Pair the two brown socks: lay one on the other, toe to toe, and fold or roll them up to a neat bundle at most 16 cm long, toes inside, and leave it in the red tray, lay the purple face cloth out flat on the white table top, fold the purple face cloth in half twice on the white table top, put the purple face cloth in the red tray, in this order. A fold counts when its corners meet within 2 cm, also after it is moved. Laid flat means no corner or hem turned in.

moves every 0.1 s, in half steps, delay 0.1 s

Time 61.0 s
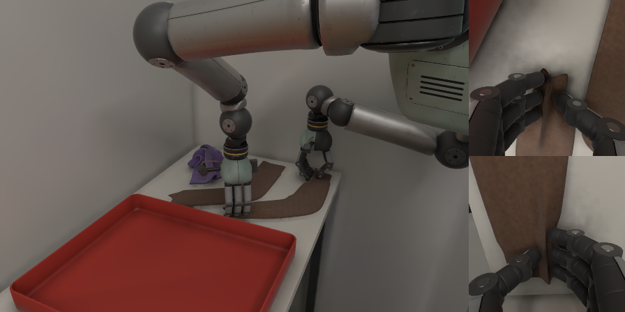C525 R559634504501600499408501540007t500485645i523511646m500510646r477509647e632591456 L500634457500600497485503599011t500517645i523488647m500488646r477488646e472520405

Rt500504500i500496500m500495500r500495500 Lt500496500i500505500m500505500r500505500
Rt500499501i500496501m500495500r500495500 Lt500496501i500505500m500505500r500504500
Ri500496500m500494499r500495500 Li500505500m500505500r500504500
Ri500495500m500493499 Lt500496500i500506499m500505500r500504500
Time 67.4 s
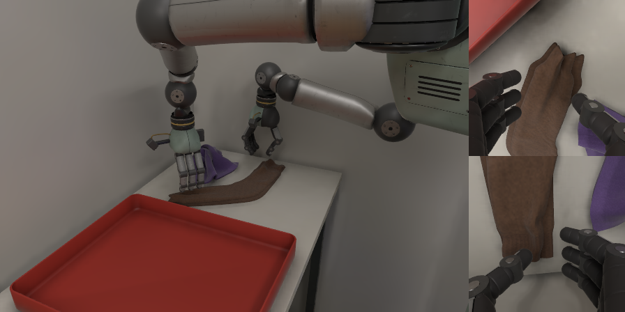C525 R519620519494600503408494539031t500475644i523523646m500524646r477523647e598580471 L468621472501600497453503588059t500539645i523462647m500462647r477462647e473514409

R470492507501492502500 L552494506502430499500t500505500
R470490507503492503500i500501500 L550494507502430499500
R471490506503492503500 L549494506500430500500
R471490506501492502500 L550494507500432500500
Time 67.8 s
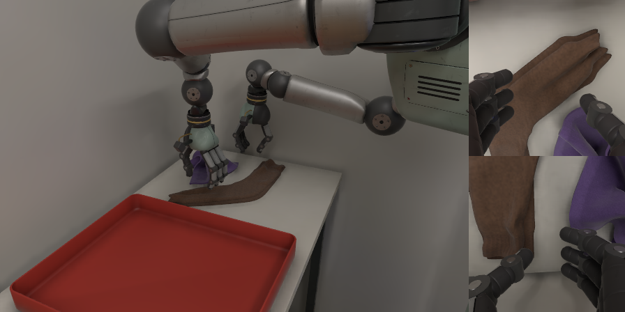C525 R511619521493600505406492533030t500475645i523523647m500523646r477523647e593576473 L479620474502600499415503552074t500547645i523455647m500455647r477455647e473518408

R470490507501492502500 L550494507500430500500e509514511
R470490507504490502500 L549494509500430500500e509498514
R471490506504490502500 L550494507500430497500e507494515
R473490505503492503500 L548492507500432497500e507490515
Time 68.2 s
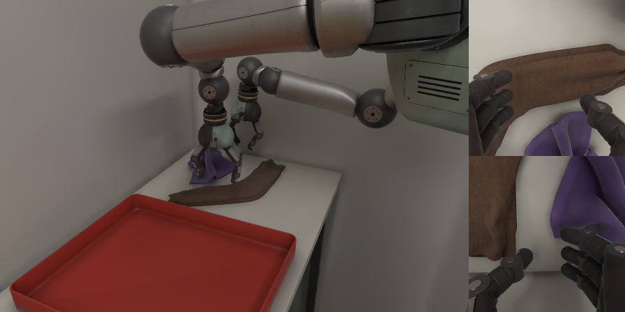C525 R504617523492600506404491527031t500475645i523523647m500523646r477523647e587572475 L489619476502600500400502503074t500547645i523455647m500455647r477455647e474520409

R473490505501494502500 L544492505499438498500e509498514
R480492504501494502500 L535494505500452500500e508504509
R490496503 L524498501500468500500
R496496501501498502500 L511498501500484500500
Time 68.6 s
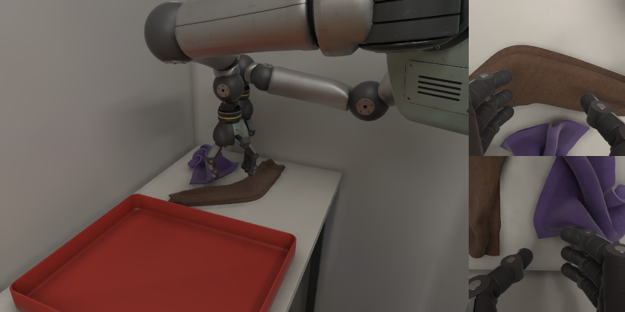C525 R498615524491599507403490522031t500475645i523523647m500523646r477523647e583568476 L498618478503600502409504460074t500547645i523455647m500455647r477455647e475520411

hold
hold
hold
L502506499
L502516499
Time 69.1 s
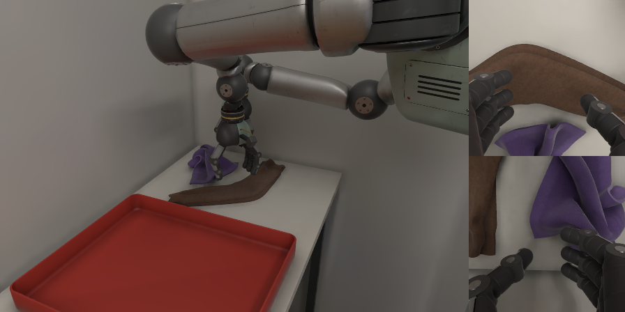C525 R497615524490599507403489521031t500475645i523523647m500523646r477523647e582567476 L499618478503600502412504453074t500547645i523455647m500455647r477455647e476520412

L503532500
L504542499
L503544497
L502540499
